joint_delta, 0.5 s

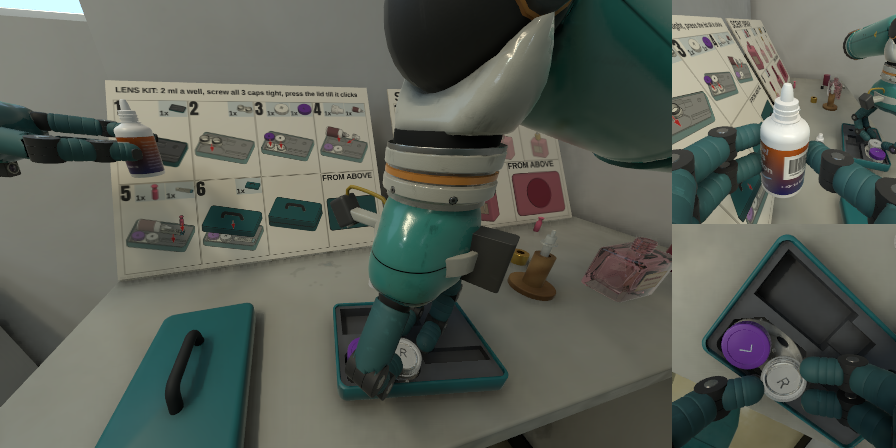R joints 66 47 -58 135 68 -103 151, 304 -111 28, -1 0 -100, 54 -84 0, 22, tips 0 -21 130, 12 18 131, -12 18 131. L joints 107 74 -120 95 -150 -54 -42, 501 131 184, 6 -98 -18, -100 -6 -1, 26, tips 0 22 145, 12 -21 146, -12 -21 146. Torso joints 445. Base. Head -14 26. Camera 194 -23 217, 87 -22 -44, -25 -97 0

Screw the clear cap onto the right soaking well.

R500500500500500500499506t500496500i500504500m500504500 L500500500500500500500485t500488496i500508498m500511496 E500499
